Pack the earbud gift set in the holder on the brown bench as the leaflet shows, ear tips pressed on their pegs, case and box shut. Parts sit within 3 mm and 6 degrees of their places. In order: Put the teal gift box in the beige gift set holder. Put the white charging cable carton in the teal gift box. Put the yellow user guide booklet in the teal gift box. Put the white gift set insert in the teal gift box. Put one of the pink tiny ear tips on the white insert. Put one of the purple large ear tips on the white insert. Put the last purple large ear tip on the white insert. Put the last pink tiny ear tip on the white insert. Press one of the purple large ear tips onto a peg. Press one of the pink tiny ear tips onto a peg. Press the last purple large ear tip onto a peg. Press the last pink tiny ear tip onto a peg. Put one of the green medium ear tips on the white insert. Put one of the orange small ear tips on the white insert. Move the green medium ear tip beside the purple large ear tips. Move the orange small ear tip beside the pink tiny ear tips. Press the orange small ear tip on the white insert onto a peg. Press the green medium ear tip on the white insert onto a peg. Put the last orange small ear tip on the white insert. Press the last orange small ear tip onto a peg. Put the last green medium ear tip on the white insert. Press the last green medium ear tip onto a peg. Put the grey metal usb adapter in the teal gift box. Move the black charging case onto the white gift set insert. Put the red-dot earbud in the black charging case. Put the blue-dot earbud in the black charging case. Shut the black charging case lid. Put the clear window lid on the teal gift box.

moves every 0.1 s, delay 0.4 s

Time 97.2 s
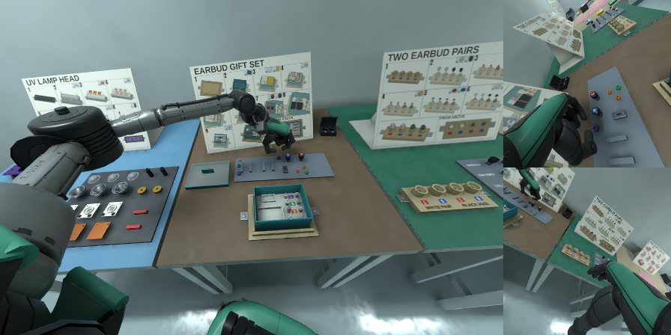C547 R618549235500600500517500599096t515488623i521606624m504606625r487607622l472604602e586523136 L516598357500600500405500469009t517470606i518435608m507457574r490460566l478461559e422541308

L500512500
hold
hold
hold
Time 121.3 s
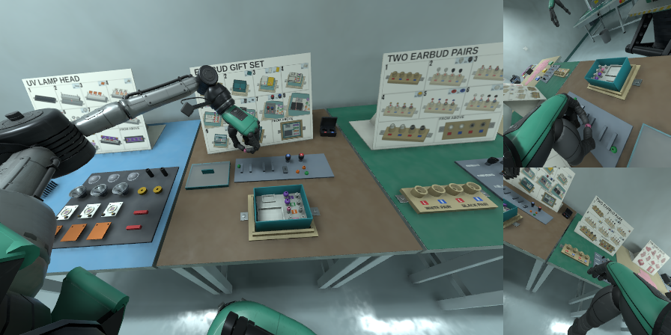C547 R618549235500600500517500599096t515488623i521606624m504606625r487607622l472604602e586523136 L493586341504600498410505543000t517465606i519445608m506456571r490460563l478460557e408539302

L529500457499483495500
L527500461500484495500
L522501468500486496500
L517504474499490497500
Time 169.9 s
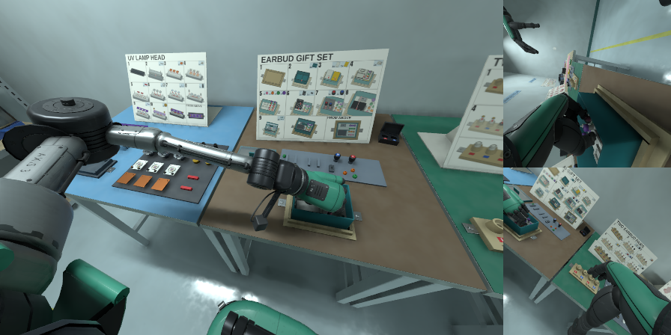C547 R618549235500600500517500599096t515488623i521606624m504606625r487607622l472604602e586523136 L542597306540578547417510555009t514470623i515436625m507457568r490459561l478459555e423538309

L500489500501500501500t500495500i500501500r500500502
L501488499502500503500t499495500m500500502
L501487498503500504500r500501501
L501489498503500504500e508484501
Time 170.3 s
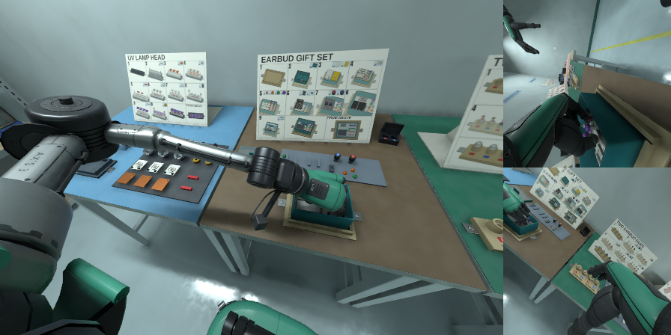C547 R618549235500600500517500599096t515488623i521606624m504606625r487607622l472604602e586523136 L542595306540579547417510555014t516475625i515436626m506456572r490459564l478460558e423537309

L500492499502500504500e506486501
L500496499
hold
hold
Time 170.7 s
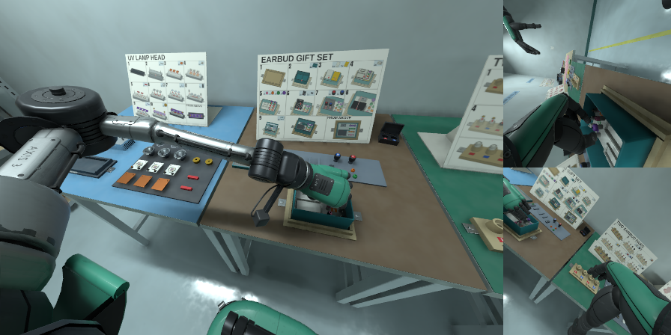C547 R618549235500600500517500599096t515488623i521606624m504606625r487607622l472604602e586522136 L542590306537578549417505555009t515470625i515437626m506456574r490460566l479461559e425531310

hold
hold
hold
hold
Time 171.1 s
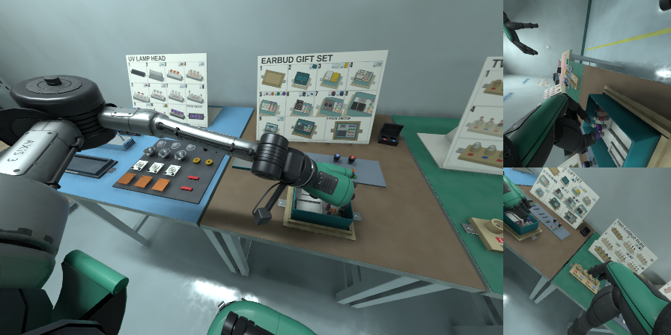C547 R618549235500600500516500599096t515488623i521606624m504606625r487607622l472604602e586523136 L542589306535579550417502555008t515470625i515437626m506456574r490460566l479461559e426530310

L500505501500501500500
L500511501
L500513500
L500511500
L500506500
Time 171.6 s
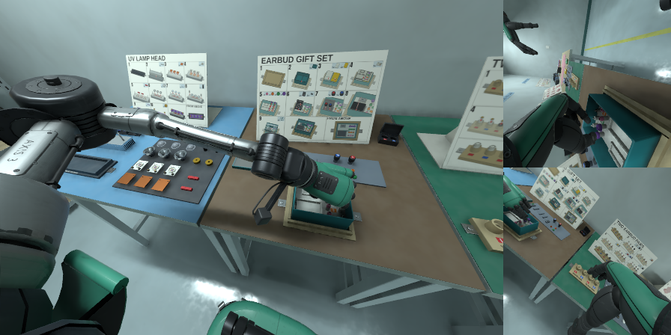C547 R618549235500600500517500599096t515488623i521606624m504606625r487607622l472604602e586523136 L542590306535579550417502555008t515470625i515437626m506456574r490460566l479461559e426530310

hold
hold
Lt500496500i500504500
Lt500494500i500506500
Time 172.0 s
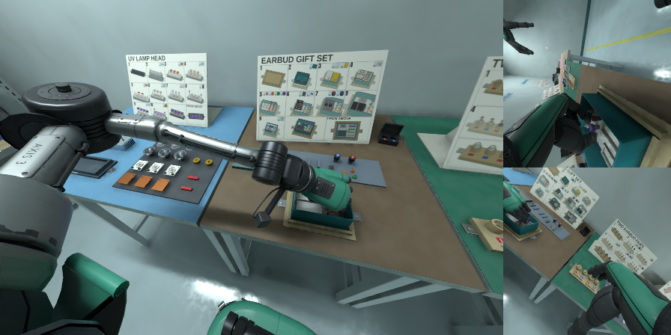C547 R618549235500600500517500599096t515488623i521606624m504606625r487607622l472604602e586523136 L542594306535579550417502556008t515470625i515437626m506456574r490460566l479461559e426533310

Lt500494500i501506500
Lt500494500i501506500
Lt500497499i500503499m500500499
Lr500500499l500500499
Lm500500498
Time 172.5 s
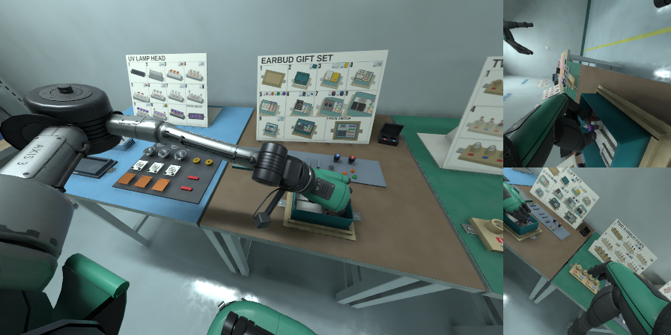C547 R618549235500600500517500599096t515488623i521606624m504606625r487607622l472604602e586523136 L542594306535579550417502556004t515467625i515440626m506456574r490460566l479461559e426533310

hold
hold
hold
hold
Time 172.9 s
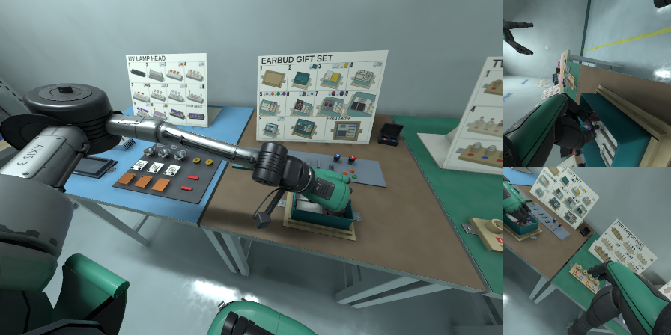C547 R618549235500600500517500599096t515488623i521606624m504606625r487607622l472604602e586523136 L542594306535579550417502556002t515465625i516441626m506456574r490460566l478461559e426533310

hold
L500498500
L500495500
L500490500500501500500
